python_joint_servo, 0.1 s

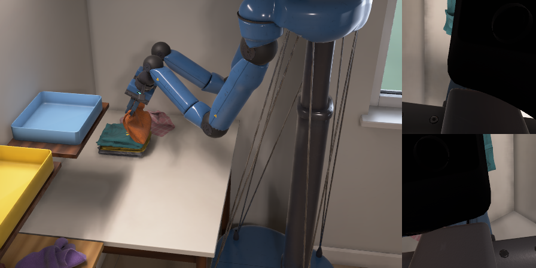R joints -11 13 113 -1 -99 -80, 567 -121 199, 45 7 -89, 89 0 45, 7. L joints -30 20 103 -12 -98 -64, 567 -15 197, 45 -3 -89, -89 -1 -45, 7. Torso joints 701. Base. Camera 1 1825 1232, 13 -85 -51, -99 -16 0
right.servo_j([-0.200, 0.223, 1.978, -0.020, -1.726, -1.400])
right.gripper.move(0.007)
left.servo_j([-0.523, 0.348, 1.789, -0.201, -1.705, -1.120])
left.gripper.move(0.007)
torso.move(0.701)
base.move(0.000, 0.000, 0.000)

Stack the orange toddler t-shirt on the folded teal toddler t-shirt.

right.servo_j([-0.198, 0.229, 1.967, -0.019, -1.725, -1.401])
right.gripper.move(0.006)
left.servo_j([-0.520, 0.354, 1.779, -0.197, -1.704, -1.121])
left.gripper.move(0.006)
